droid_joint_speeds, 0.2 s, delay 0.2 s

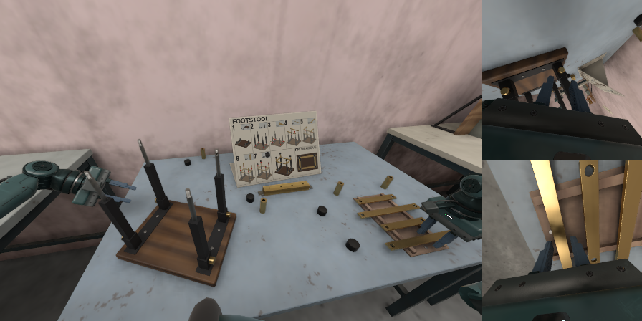R joints 76 98 -97 82 95 -71 -107, 293 -640 26, -1 0 -100, 100 1 -1, 34. L joints 64 50 -62 58 127 -80 50, 562 282 106, 8 -81 -57, 75 -33 57, 31. Torso joints 275. Base. Head -10 34. Camera 117 -16 502, 82 -14 -56, -17 -98 0

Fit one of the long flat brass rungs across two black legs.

[0.00, 0.02, -0.01, 0.02, 0.00, 0.05, 0.00, 1.00, 0.00, 0.00, 0.00, 0.00, 0.00, 0.00, 0.00, 0.72, 0.000, 0.000, 0.000, 0.00, 0.00, 0.00]
